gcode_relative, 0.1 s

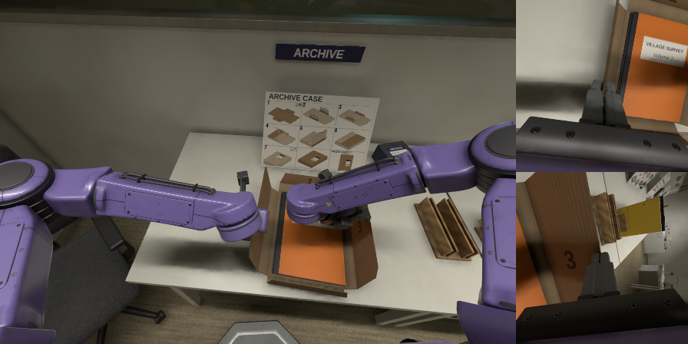R 409 -303 180, 8 -88 -47, -10 -47 87, 0. L 403 0 179, 41 -13 -91, -21 -98 4, 7. Base. Head -2 50. Camera 128 -2 716, 64 -3 -77, -4 -100 0

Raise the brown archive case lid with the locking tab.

T1 G91 G1 X0.0 Y0.0 Z0.0 A-0.2 B0.0 C0.1 S18.2
T2 G91 G1 X-5.6 Y12.0 Z-13.0 A-0.6 B-1.5 C-2.3 S2.8
